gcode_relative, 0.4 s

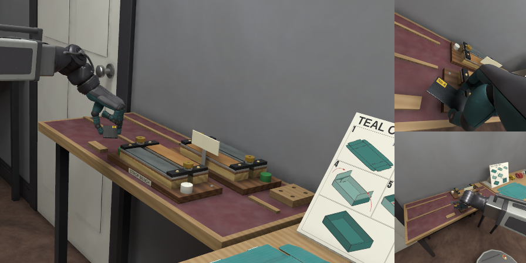R 558 330 87, 3 0 -100, 98 -22 2, 15, tips 15 22 122, 16 71 123, 7 33 70, -8 29 64, -17 31 56. Base. Camera 200 -1090 527, 39 88 -28, 92 -38 9

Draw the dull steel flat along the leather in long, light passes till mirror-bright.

G91 G1 X13.2 Y-48.7 Z5.4 A0.1 B0.3 C-16.3 S0.6
